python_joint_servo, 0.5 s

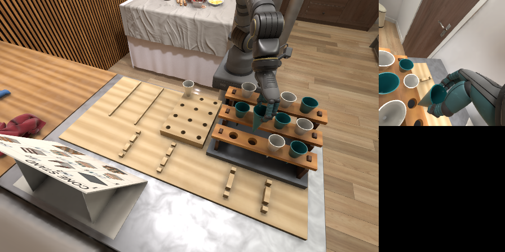R joints 40 19 63 95 -14 40 -4, 525 145 249, -1 0 -100, 88 47 -1, 40, tips 13 10 105, 17 63 105, 3 63 106. Torso joints 515. Base. Camera 955 96 636, -59 -24 -77, -39 92 1
arm.servo_j([0.704, 0.325, 1.097, 1.667, -0.247, 0.694, -0.077])
arm.gripper.move(0.040)
arm.move_thumb(0.013, 0.010, 0.105)
arm.move_index(0.017, 0.063, 0.105)
arm.move_middle(0.003, 0.063, 0.106)
torso.move(0.515)
base.move(0.000, 0.000, 0.000)

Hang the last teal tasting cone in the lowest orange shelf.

arm.servo_j([0.621, 0.361, 1.025, 1.728, -0.317, 0.592, -0.015])
arm.gripper.move(0.025)
arm.move_thumb(0.012, 0.022, 0.104)
arm.move_index(0.017, 0.056, 0.104)
arm.move_middle(0.003, 0.057, 0.104)
